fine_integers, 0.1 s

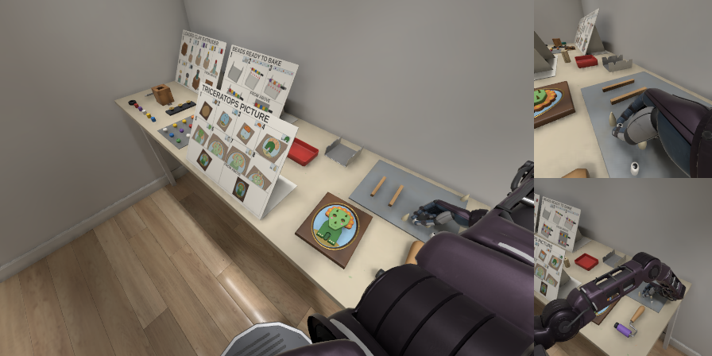R 197 -575 31, 31 57 -76, 88 -48 0, 0, tips 13 30 104, 13 48 105, 5 37 59, -8 35 52, -18 33 48. Base. Camera 120 -40 552, 60 -30 -74, -45 -89 0
19743,-57502,3057,-22791,-13544,-8500,2,1273,2991,10446,1329,4838,10541,539,3668,5922,-821,3463,5243,-1772,3301,4778,0,0,0

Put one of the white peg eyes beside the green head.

20322,-56363,5596,-22631,-13717,-8455,0,1290,3240,10372,1333,4600,10468,534,3659,5900,-826,3476,5224,-1750,3298,4771,0,-7,2
